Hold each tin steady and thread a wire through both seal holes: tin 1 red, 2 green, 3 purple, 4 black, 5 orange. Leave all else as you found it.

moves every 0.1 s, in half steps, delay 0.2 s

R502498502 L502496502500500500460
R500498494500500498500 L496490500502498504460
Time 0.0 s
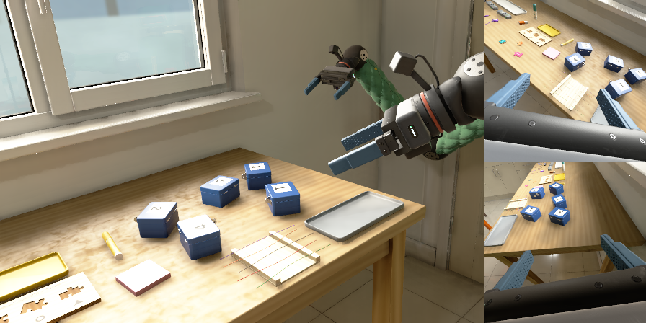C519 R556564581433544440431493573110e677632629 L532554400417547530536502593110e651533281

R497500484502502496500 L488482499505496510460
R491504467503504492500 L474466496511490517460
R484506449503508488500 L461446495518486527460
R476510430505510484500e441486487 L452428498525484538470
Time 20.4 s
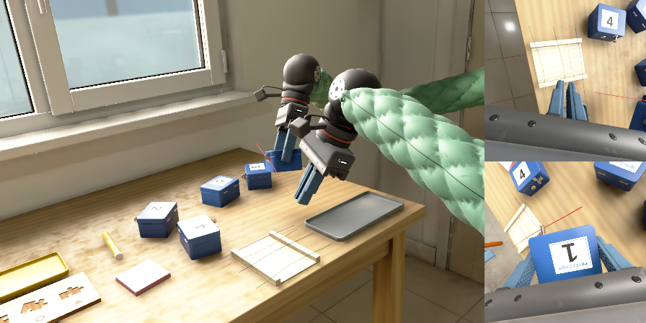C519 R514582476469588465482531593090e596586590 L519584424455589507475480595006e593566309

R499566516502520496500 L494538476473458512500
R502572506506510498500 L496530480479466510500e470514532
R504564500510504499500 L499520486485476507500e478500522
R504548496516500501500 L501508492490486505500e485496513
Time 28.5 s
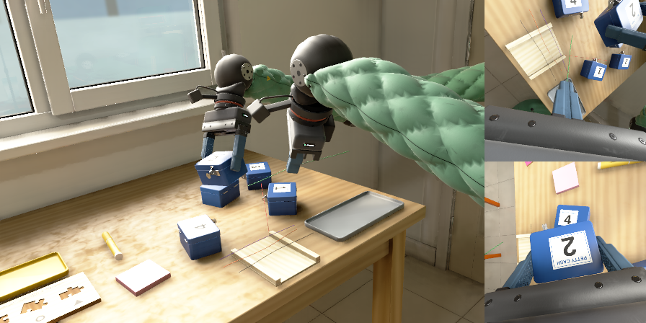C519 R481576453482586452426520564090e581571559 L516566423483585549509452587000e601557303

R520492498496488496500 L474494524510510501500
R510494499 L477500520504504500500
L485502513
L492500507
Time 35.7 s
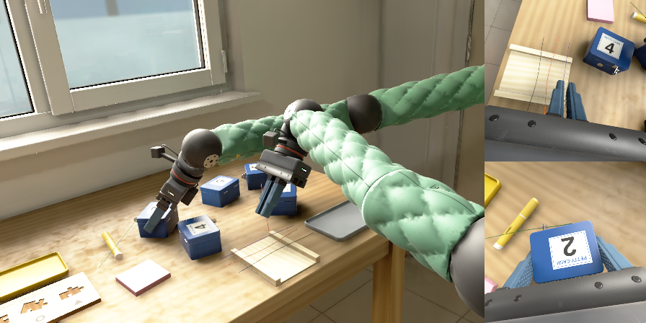C519 R437608463439579510516500599090e577568528 L500597438452580464440500580006e567565339

R502496502
R504496502
R510488499
R518478499
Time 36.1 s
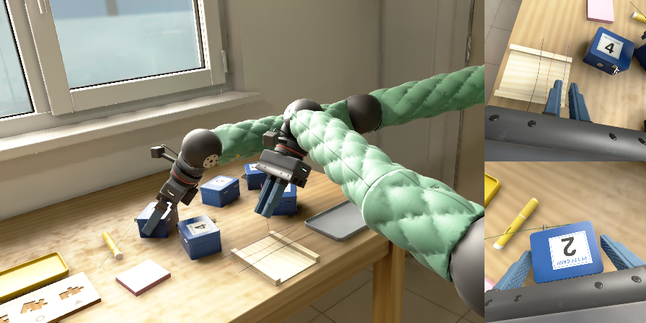C519 R437608463439579510516500599110e577568528 L500597438452580464440500580013e567565339

R528464500
R538454503
R551444512500498498500e501502534
R560440525500496494500
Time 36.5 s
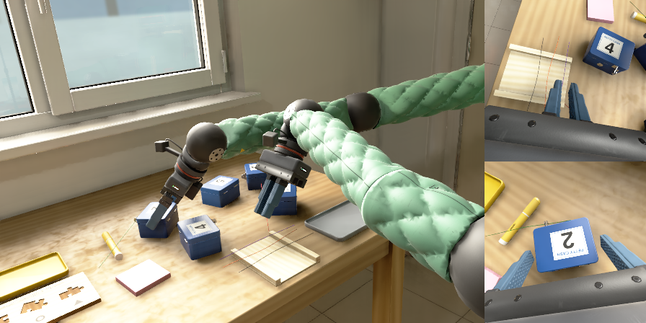C519 R441603463439579510516500599110e577568532 L500597438452580464440500580013e567565339

R564446545501494492500
R569450561501494490500
R572458571499492488500
R572464575499492486500
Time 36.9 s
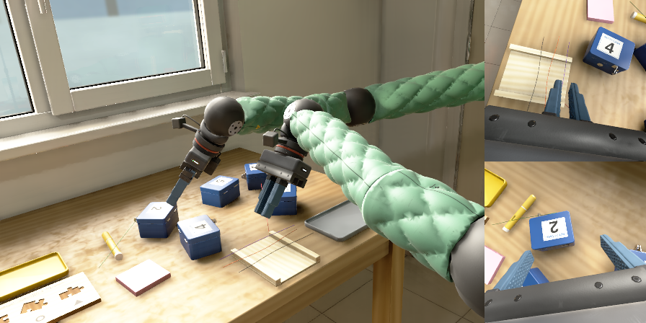C519 R454592470442581509513499599110e579567547 L500597438452580464440500580013e567565339

R572470577501492486500
R576476578501492486500
R576484578499492486500
R576490580499492486500
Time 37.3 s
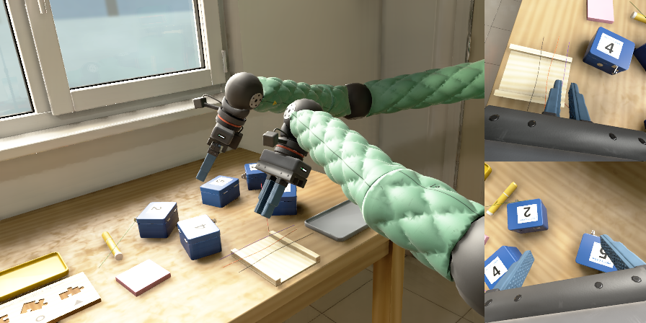C519 R469586485449586505507498600110e583567568 L500597438452580464440500580013e567565339

R577498582499490486500
R577506582499490488500
R579514582499490488500
R576516578499490486500e545534567
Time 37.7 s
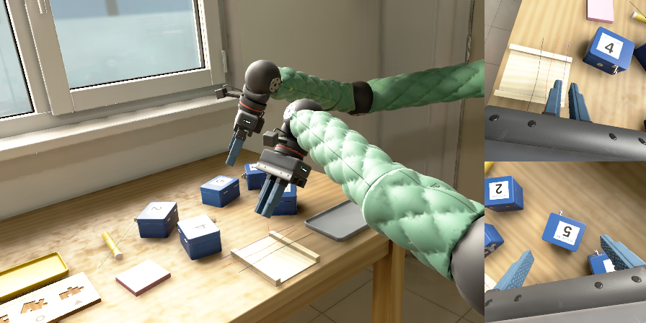C519 R485585502456590502500498600110e591569587 L500597438452580464440500580013e567565339

R565518567499492488500e540528555
R557520558499494490500e536524545
R541512543499496492500
R528508528500496494500
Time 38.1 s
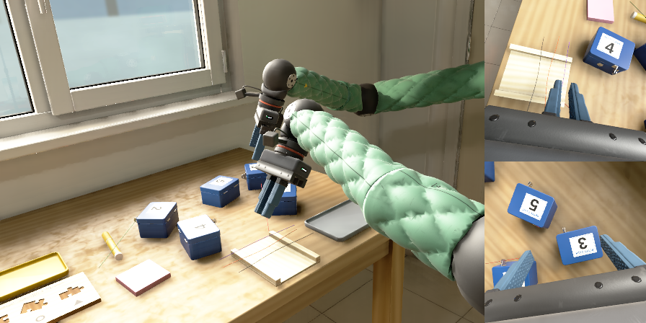C519 R500588517463593499494499600110e601575604 L500597438452580464440500580013e567566339

R513502515
hold
hold
hold
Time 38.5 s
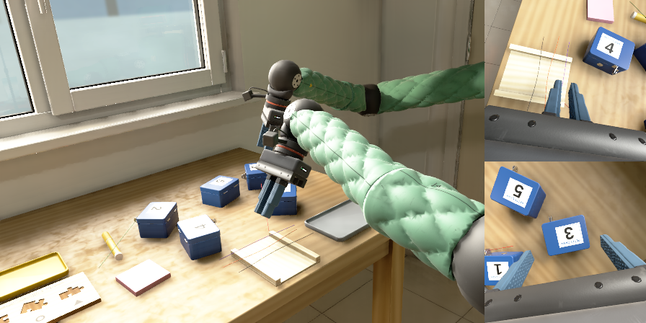C519 R504591522466594498492500600110e606577610 L500597438452580464440500580013e567566339

R500504502 L502502500e496496504
R498512500 L498510496e496490504
R494526500 L493522492500498500500e498488500
R488536499 L491534491e498502504
R484548499 L489540489500498500500e500512502
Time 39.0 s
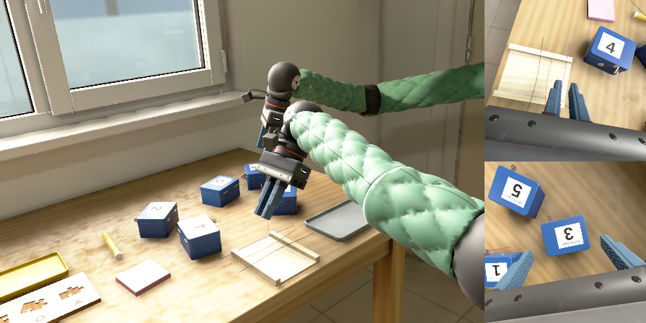C519 R504592522466594498492500600110e606577610 L500598437452580464440500580013e567564339

R482552499 L487542489500498500500
R486544501 L489532491
R488532501 L494524494
R494524500 L498514496
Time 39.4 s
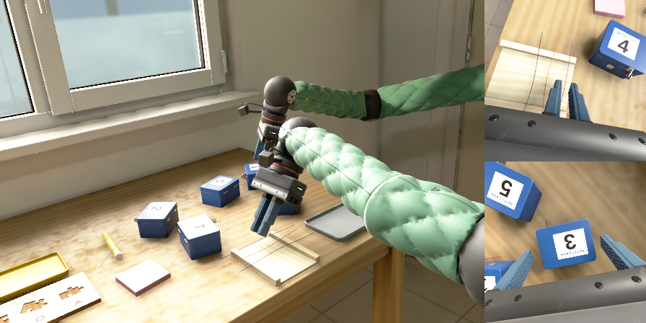C519 R500602522466594498492499600110e606582608 L497607435453580463438500579013e568565337

R498512500 L500506498
R500504502
hold
hold
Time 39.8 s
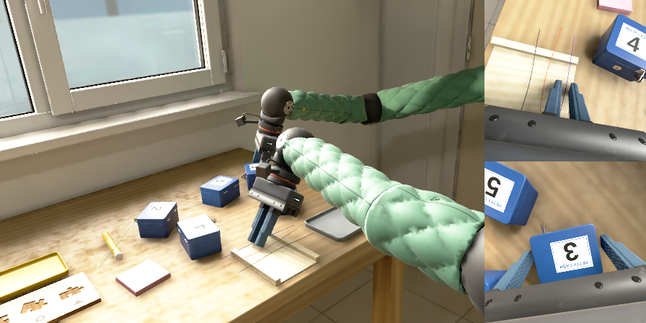C519 R498608521466594498492499600110e607584607 L496612434453580463438500579013e568566337

hold
R502496500500500500460 L502498502500500500487
R502496500500500500460
R502496502498500500460
hold
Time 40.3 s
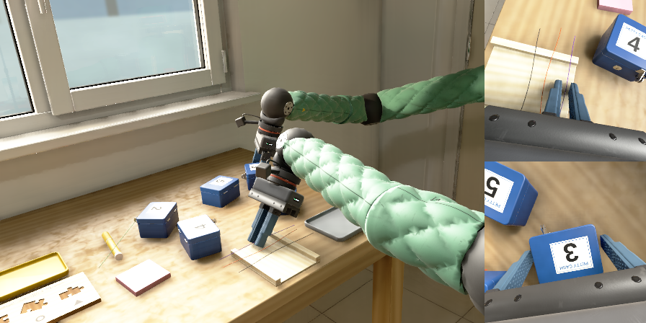C519 R498608521466594498492499600110e607584607 L496612434453580463438500579003e568566337

R502498502
hold
R502496500500500500460
R502496500500500500490
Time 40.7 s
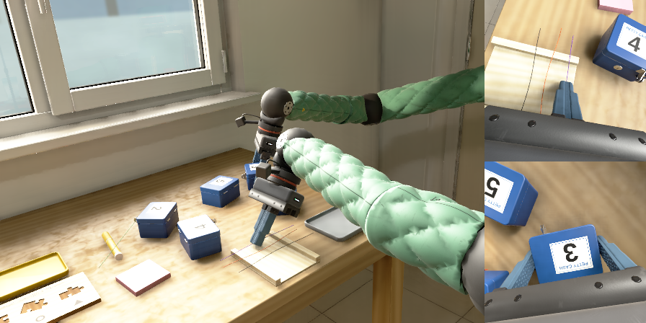C519 R498608521466594497492500600089e607585607 L496612434453580463438500579000e568566337

R502490502500500500490 L500492502
R502482502500500500490 L500484502
R502464500 L504466504
R504448498 L510450505504504498500
R503432492498492500500 L517436513508512493500
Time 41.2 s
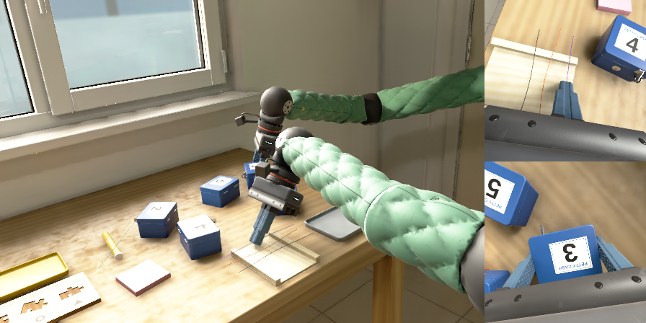C519 R498607522466594497492500600090e606584607 L495610434453580463438500579000e568566337

R505428482496484498500 L526426522513520487500
R503432468490472497500 L535422531519530482500
R504446452486460497500 L541426541524538478500
R505454441482452497500 L548428546528542478500e511482483
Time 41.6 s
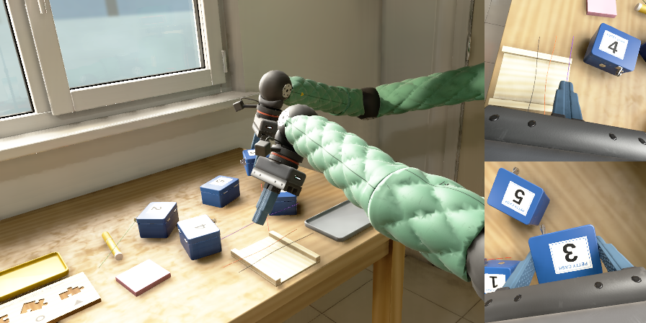C519 R498595519467594494486502599090e604578606 L499598436454584471445499583000e569562335

R505458435480446498500 L552428548531546482500
R505460431478442500500 L554428550535548483500
R508458427476442502500 L556432552537550487500
R507464435478448502500 L554436550537548491500
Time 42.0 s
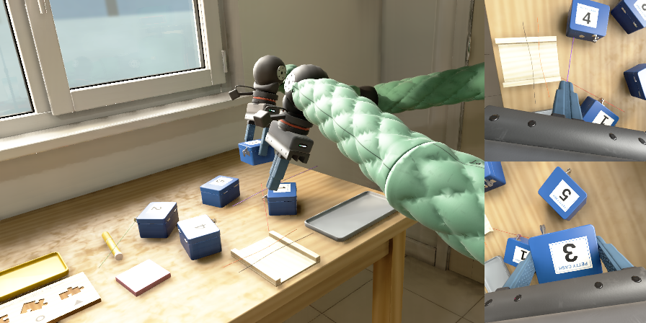C519 R498585508475593473454514588090e601577602 L508583445463593501471488595000e573557330

R508468443478452502500 L556434552538550495500
R507474459482464503500 L546440549536544497500
R506480471488476503500 L536448547534538499500
R503486484494486500500 L520462545528530502500
